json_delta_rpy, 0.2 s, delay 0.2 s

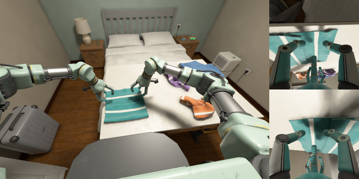R 565 -101 892, 7 31 -95, -88 47 9, 56, tips 0 -36 146, 31 18 147, -31 18 147. L 558 115 892, 7 -31 -95, 88 47 -9, 55, tips 0 36 147, 31 -18 147, -31 -18 146. Base. Head -8 48. Camera 105 -11 1431, 66 -9 -75, -14 -99 0

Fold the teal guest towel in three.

{"right": {"position": {"x": 14.0, "y": 2.5, "z": -0.8}, "rotation": {"roll": -0.1, "pitch": 1.0, "yaw": 0.0}}, "left": {"position": {"x": 13.1, "y": -0.8, "z": -0.8}, "rotation": {"roll": -0.1, "pitch": 1.0, "yaw": -0.1}}}
